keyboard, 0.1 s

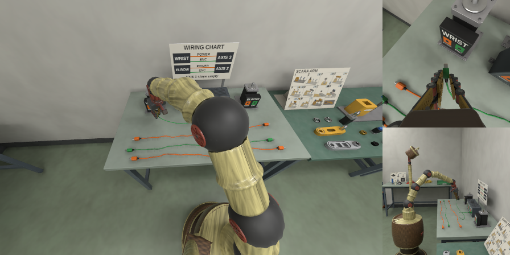R -218 601 564, -23 93 28, 77 0 64, 17. Camera 702, 0 80 60, 100 0 0

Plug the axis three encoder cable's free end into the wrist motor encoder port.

> a3 f1 w5 e4 x17
